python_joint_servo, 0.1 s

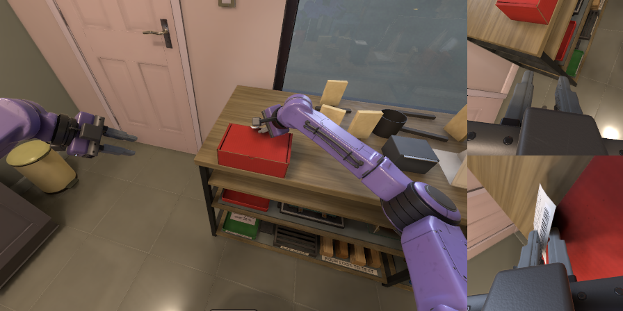R joints 75 31 113 76 -97 -69 123, 718 -104 880, 60 33 -73, -64 -35 -68, 13. L joints 92 83 101 108 -36 -73 -61, 518 280 976, 37 -65 -66, -87 2 -50, 30. Torso joints 620. Base. Head 0 46. Camera 131 0 1338, 69 0 -72, 0 -100 0
right.servo_j([1.304, 0.534, 1.970, 1.329, -1.698, -1.207, 2.152])
right.gripper.move(0.013)
left.servo_j([1.600, 1.450, 1.762, 1.890, -0.636, -1.282, -1.061])
left.gripper.move(0.030)
torso.move(0.620)
base.move(0.000, 0.000, 0.000)
head.move(0.001, 0.802)

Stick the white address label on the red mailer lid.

right.servo_j([1.314, 0.537, 1.968, 1.331, -1.688, -1.216, 2.155])
left.servo_j([1.600, 1.447, 1.762, 1.888, -0.636, -1.282, -1.061])
head.move(0.003, 0.802)
